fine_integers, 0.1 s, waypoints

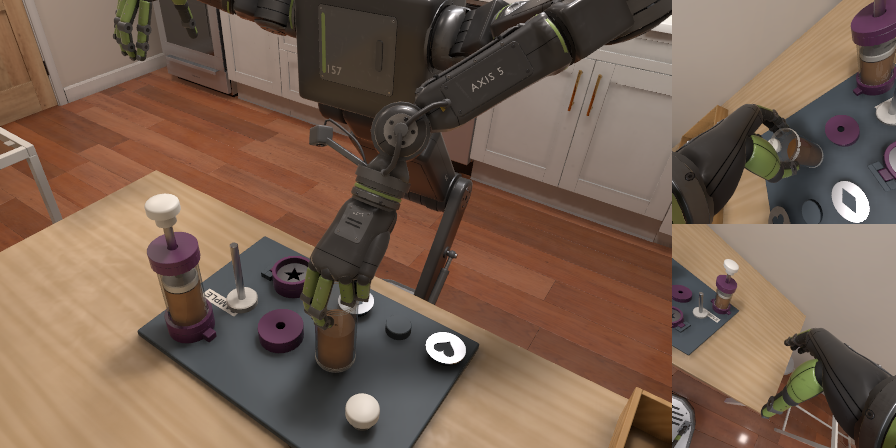R 356 -208 323, -1 0 -100, 100 0 -1, 96, tips 15 -12 123, 21 106 124, 4 106 125, -13 107 122, -28 104 102. L 535 241 128, -1 -2 -100, -100 3 1, 48, tips 16 -16 125, 24 -78 125, 6 -79 125, -10 -40 59, -21 -40 53. Base. Camera 935 500 615, -66 -43 -61, -55 84 0
35614,-20798,32291,-22176,-22184,93,9600,1497,-1204,12306,2111,10564,12424,395,10632,12533,-1254,10668,12163,-2815,10436,10223,53513,24056,12797,21788,-22404,77,4758,1554,-1581,12463,2421,-7826,12532,604,-7852,12544,-971,-3982,5927,-2122,-3959,5339,0,0,0

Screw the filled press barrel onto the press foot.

35597,-20826,32280,-22213,-22214,-19,9600,1492,-1200,12307,2113,10562,12425,393,10631,12533,-1256,10666,12164,-2816,10434,10224,52381,22127,16797,21831,-22533,155,3330,1843,-5214,11438,2193,-5891,12148,593,-5931,12017,-975,-4092,5720,-2107,-4045,5170,5,-3,1
